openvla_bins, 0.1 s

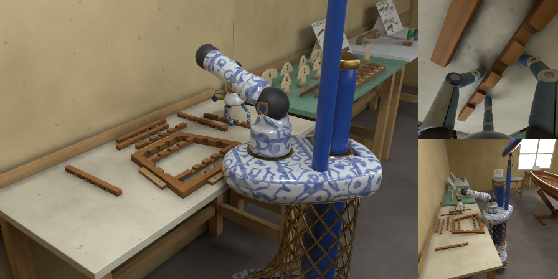R 113 -83 2036, 2 91 42, 55 -36 75, 85, tips 0 -16 147, 59 34 146, -58 33 147. Base. Camera 791, -1 -91 -42

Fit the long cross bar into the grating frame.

128 128 128 128 128 128 110 128 128 128 128 128 128 128 128 128 128 128 128
